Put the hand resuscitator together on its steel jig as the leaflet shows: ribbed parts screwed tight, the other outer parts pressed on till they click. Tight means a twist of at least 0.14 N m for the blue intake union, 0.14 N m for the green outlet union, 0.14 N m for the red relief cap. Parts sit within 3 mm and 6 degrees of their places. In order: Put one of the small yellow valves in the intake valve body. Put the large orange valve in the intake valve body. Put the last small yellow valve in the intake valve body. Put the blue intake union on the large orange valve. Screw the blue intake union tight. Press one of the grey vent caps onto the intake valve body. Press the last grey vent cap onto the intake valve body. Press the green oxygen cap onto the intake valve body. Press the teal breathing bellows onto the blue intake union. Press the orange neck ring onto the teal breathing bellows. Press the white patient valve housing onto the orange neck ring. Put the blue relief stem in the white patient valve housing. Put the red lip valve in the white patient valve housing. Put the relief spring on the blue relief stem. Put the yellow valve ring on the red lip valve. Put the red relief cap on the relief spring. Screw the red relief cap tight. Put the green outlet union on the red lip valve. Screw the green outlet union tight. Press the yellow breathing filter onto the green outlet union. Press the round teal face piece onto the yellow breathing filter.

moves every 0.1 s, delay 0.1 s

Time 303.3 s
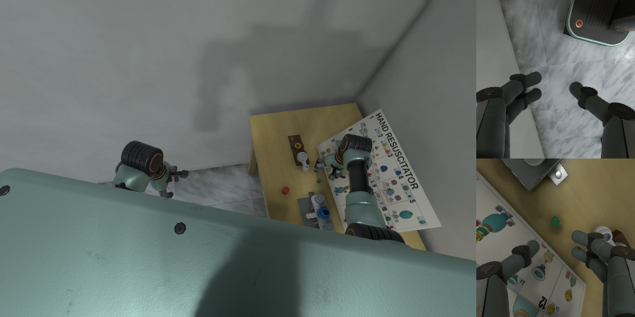C565 R590703326500600500412500547040t500471646i512528646m488528646e571623251 L442672302500600500497500400035t500526645i512475647m488475646e416620227

hold
R499505497500505500500t500505500i500496500m500496500
R499510495500511500500t500506500i500495500m500495500
R498513495500514500500t500506500
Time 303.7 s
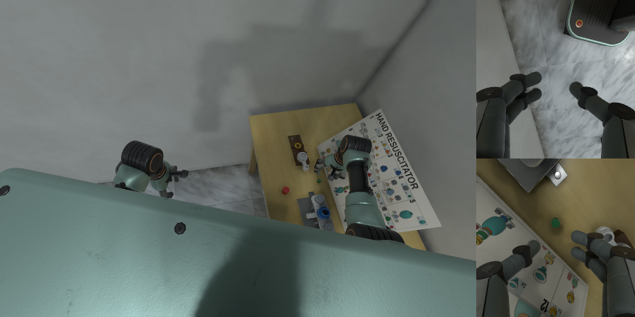C565 R590705325500600500414500552036t500473646i512526646m488526646e571623251 L442672302500600500497500400035t500526645i512475647m488475646e416620227

R498512496500515500500t500505500i500495500m500495500
R498512496501515499500i500495500m500495500
R499512497501513499500t500507498i500496499m500496499
R499514497500508500500t500501500i500498500m500498500
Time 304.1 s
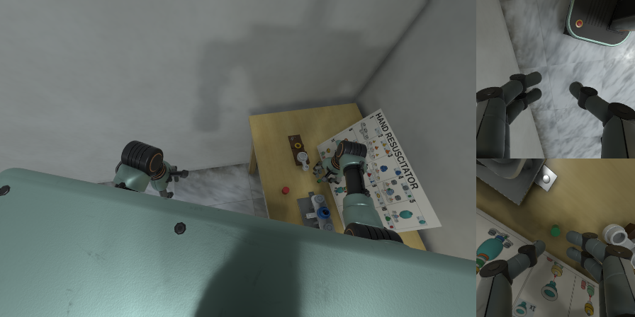C565 R590710323500600500427500569024t500479646i512520646m488520646e571623251 L442672302500600500497500400035t500526645i512475647m488475646e416620227

R500514499
R500513499
R500508500
R500503500
